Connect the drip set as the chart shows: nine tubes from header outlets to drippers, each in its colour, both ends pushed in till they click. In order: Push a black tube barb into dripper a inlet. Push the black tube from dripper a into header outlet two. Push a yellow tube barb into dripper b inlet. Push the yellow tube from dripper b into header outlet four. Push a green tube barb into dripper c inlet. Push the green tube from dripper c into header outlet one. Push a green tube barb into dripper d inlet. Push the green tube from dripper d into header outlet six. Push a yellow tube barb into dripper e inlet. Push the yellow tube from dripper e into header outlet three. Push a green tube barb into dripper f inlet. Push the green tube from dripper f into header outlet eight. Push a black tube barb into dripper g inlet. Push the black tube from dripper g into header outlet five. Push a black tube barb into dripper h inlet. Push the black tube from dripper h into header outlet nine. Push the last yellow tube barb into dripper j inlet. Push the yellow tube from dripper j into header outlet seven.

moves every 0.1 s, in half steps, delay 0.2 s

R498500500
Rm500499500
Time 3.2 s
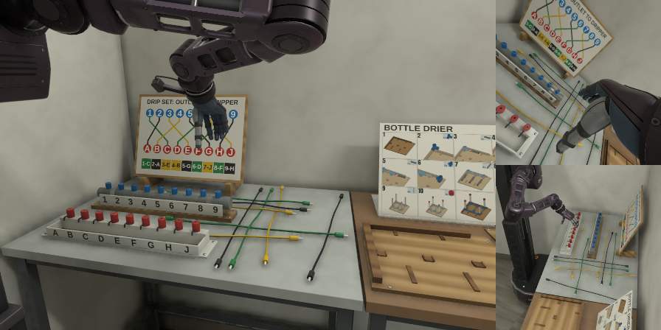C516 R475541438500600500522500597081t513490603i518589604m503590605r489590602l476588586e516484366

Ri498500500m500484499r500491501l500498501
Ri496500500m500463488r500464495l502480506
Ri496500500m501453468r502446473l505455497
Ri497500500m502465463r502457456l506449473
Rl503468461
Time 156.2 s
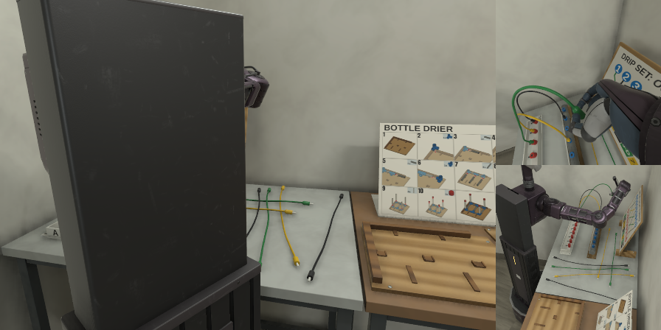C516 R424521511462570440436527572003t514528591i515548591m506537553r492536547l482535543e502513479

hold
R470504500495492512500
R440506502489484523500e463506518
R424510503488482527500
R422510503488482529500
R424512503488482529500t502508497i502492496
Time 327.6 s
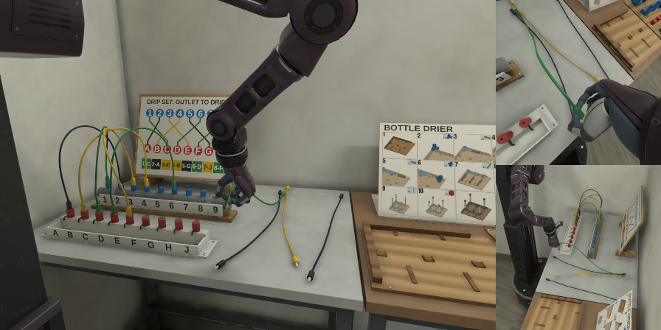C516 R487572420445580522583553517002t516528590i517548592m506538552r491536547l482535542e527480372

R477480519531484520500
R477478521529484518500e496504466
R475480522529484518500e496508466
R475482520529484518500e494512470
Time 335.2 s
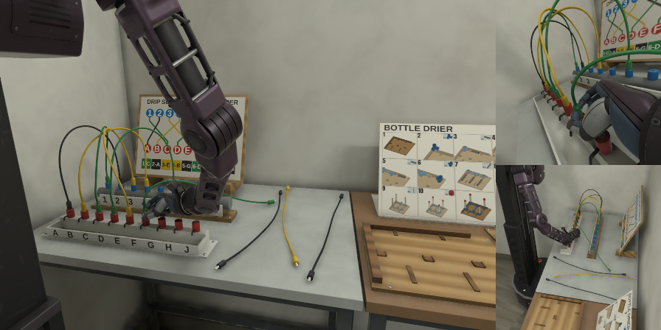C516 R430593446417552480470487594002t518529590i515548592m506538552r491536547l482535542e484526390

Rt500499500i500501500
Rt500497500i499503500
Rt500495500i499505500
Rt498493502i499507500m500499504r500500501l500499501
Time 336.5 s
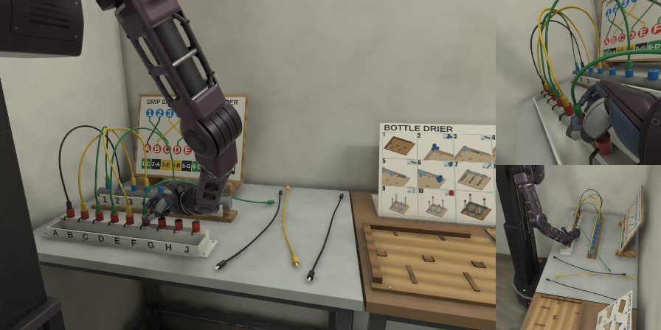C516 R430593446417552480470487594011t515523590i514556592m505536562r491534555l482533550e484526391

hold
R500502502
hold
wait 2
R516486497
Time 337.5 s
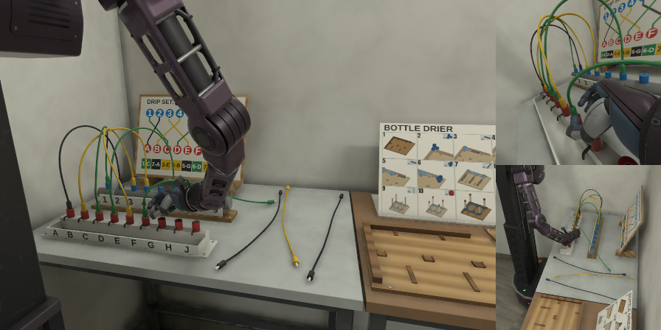C516 R436589444417552480470487594011t515523590i514556592m505536562r491534555l482533550e491523387

R565476456499506484500
R574486457497508476500
R580494463496510470500
R584498467498512466500
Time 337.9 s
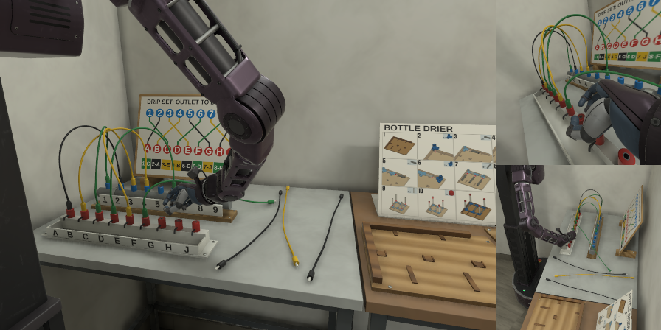C516 R453584435424563484473493596011t515523590i514556592m505536562r491534555l482533550e505515376

R584498467498512464500
R584498465498512464500
R582500465498514464500
R582500467498514464500
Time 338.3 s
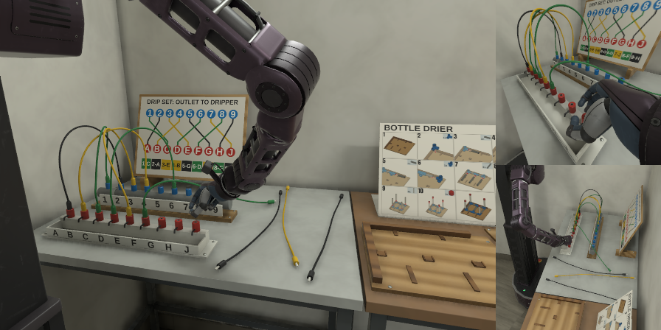C516 R471584428441580489481500598011t515523590i514556592m505536562r491534555l482533550e515503369

R582500467498512464500
R584500467498512464500
R584500467496512462500
R582500467498512462500
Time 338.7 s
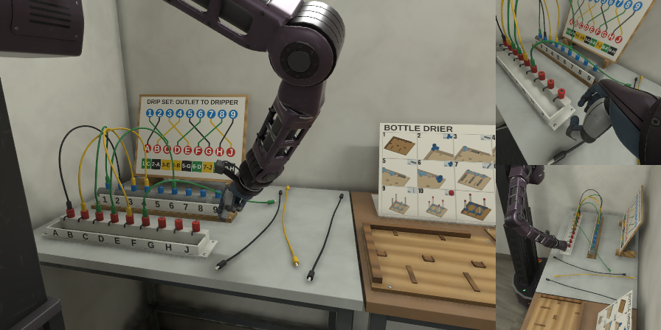C516 R487585422460591492490505599011t515523590i514556592m505536562r491534555l482533550e521492364

R582500469498514464500
R580502467496514464500e514462505
R584500467496512462500e512466507
R584500467498512462500
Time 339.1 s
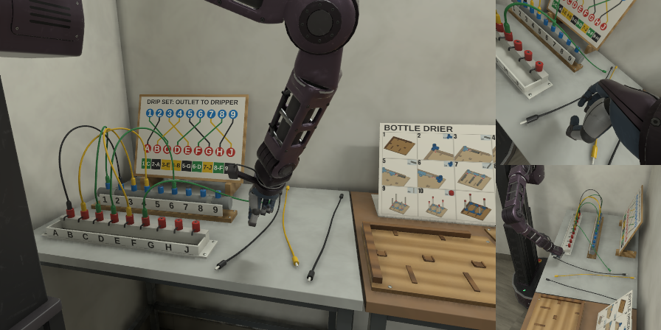C516 R506585415484598492502508600011t515523590i514556592m505536562r491534555l482533550e525482365

R582502467498512464500
R582504467498514464500
R580502467496514464500
R582502467496512462500
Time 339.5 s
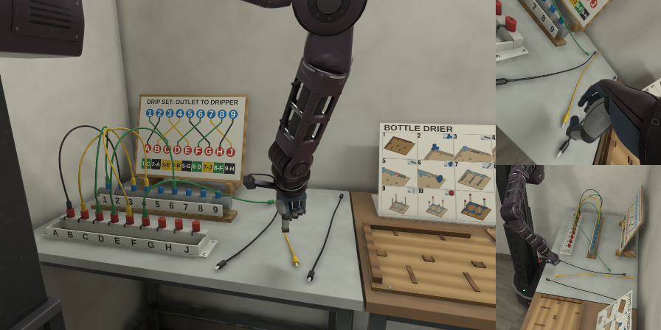C516 R524586408510599491513507599011t515523590i514556592m505536562r491534555l482533550e526479363

R582502469498512462500
R584504469498512462500
R582504469498514464500e497516510
R582504469498514462500
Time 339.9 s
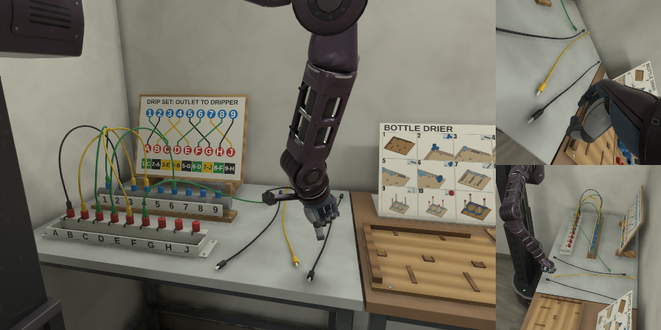C516 R545586400537592486525504597011t515523590i514556592m505536562r491534555l482533550e526480362

R577502473498512464500
R547502483497508478500
R516500493
R498498500500500498500
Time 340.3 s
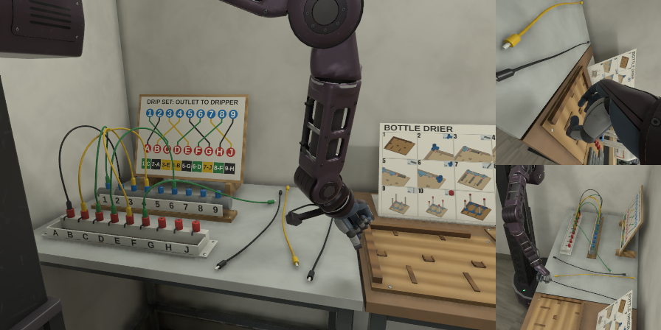C516 R559587395553583482532500595011t515523590i514556592m505536562r491534555l482533550e525484364

R496498502
hold
hold
hold
B500499502
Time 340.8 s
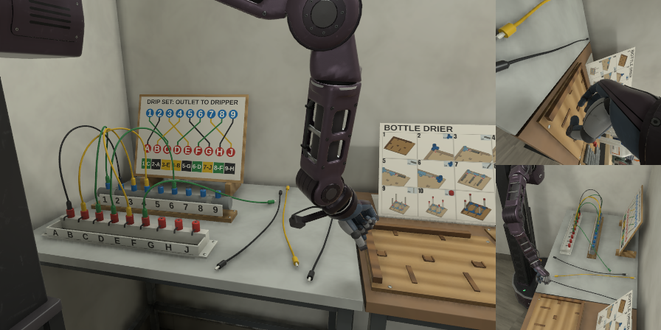C516 R559587395553583482532500595011t515523590i514556592m505536562r491534555l482533550e525484364

B500497510
B500494521
B501491533
B501488544
B502484554
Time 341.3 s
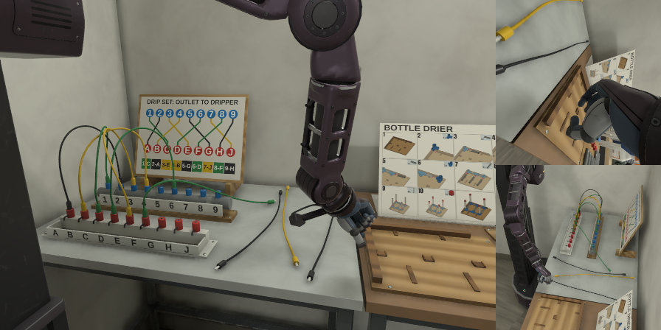C516 R559586400554583484528500596011t515523590i514556592m505536562r491534555l482533550e527484370

B502482562
B502480570
B502479575
B502477579
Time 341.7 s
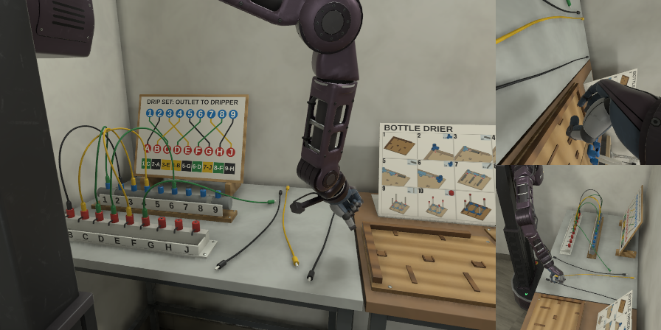C516 R559587423556583493512500599011t515523590i514556592m505536562r491534555l482533550e532484390

B503477581
B503476583
B503477582
B502478579
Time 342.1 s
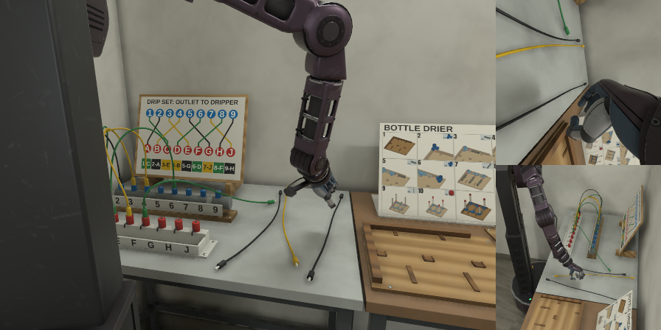C516 R551587454556583506489500599011t515523590i514556592m505536562r491534555l482533550e533484416

B503479575
B502480569
B502482562
B501485553
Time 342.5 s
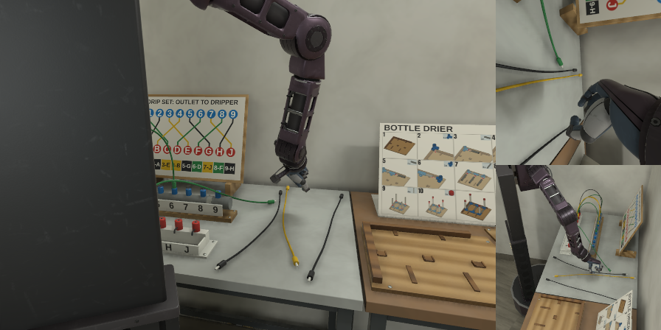C516 R537587483553583518467500595011t515523590i514556592m505536562r491534555l482533550e528484441

B501488543
B501491533
B501494521
hold
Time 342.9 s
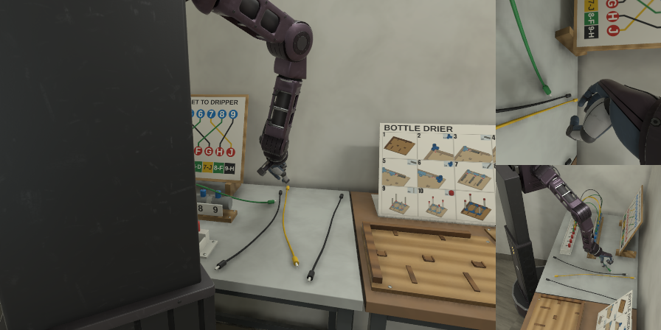C516 R525587499550583526454500589011t515523590i514556592m505536562r491534555l482533550e523484455

hold
hold
hold
hold
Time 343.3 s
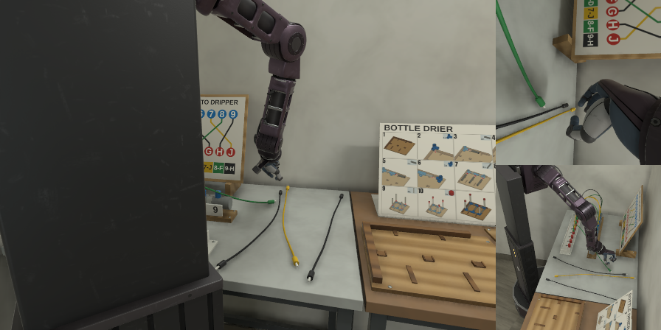C516 R523587502549583527452500588011t515523590i514556592m505536562r491534555l482533550e522484456

hold
R492518504
R488538507500498500500
R488544507
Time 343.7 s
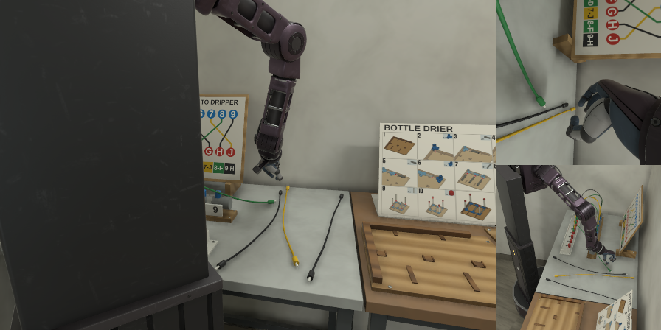C516 R522588502549583527452500588011t515523590i514556592m505536562r491534555l482533550e521486457

R492538502500498500500
R496528500
R498518498
R500512498
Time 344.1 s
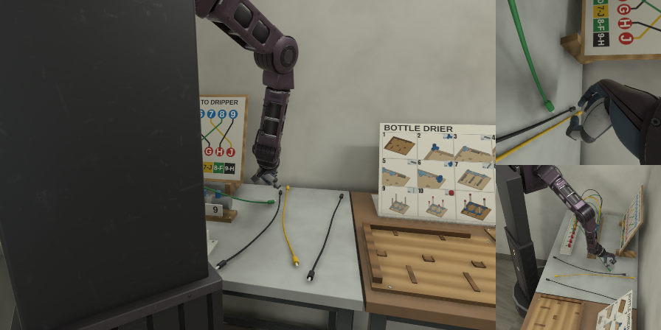C516 R521596503548583528450500587011t515523590i514556592m505536562r491534555l482533550e516494457

R498506500
R498502500
hold
hold
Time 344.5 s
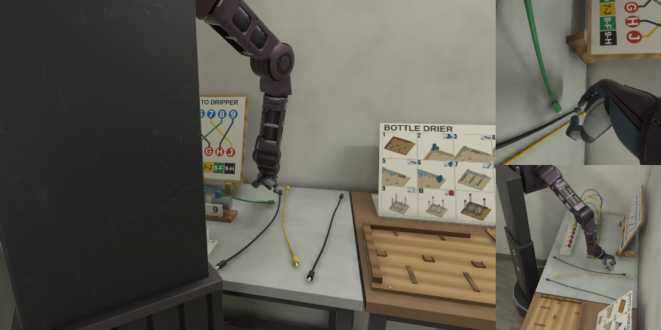C516 R521598503548583528450500587011t515523590i514556592m505536562r491534555l482533550e515496456

hold
hold
hold
R498496500
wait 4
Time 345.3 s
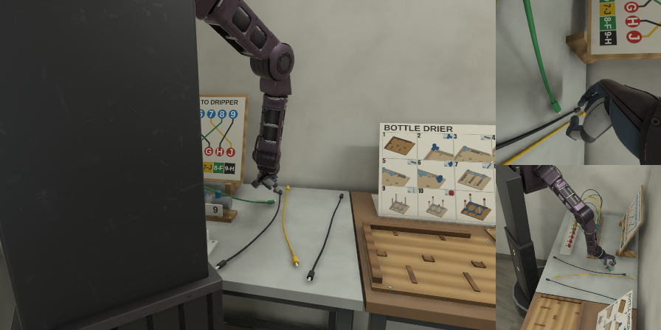C516 R521598503548583528450500587011t515523590i514556592m505536562r491534555l482533550e515495456

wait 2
R494512496494494506500
R490526495491490515500
R492534494489486517500
R492534493489486515500
R494530494493492508500
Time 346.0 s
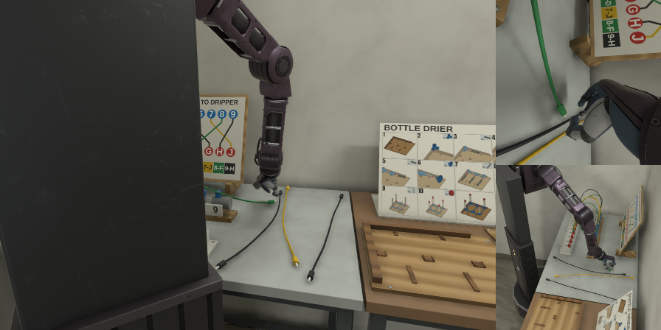C516 R519603503540588526445500584011t515523590i514556592m505536562r491534555l482533550e513499455

R496526496
R498518496
R498508498
hold
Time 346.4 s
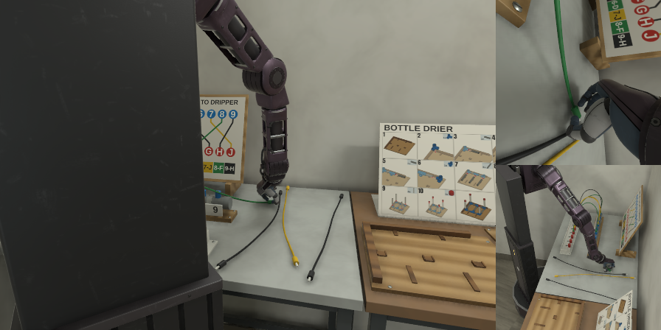C516 R519609502536590525442501582011t515523590i514556592m505536562r491534555l482533550e509505453

hold
hold
hold
R498496498
hold
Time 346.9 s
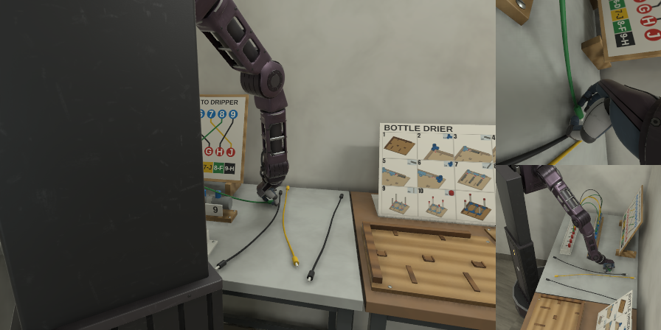C516 R519609502536590525442501582011t515523590i514556592m505536562r491534555l482533550e509506453

hold
hold
Rt500505500i501495500
hold
Ri501495500
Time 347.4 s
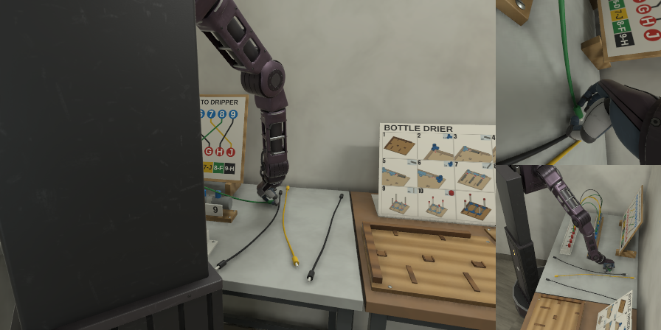C516 R519609502536590525442501582010t515523590i515555592m505536562r491534555l482533550e509506453

Ri500495500
Ri500495500
Rt500499499i500498498
Rt500505497i501494496m500500498r500500498l500500499
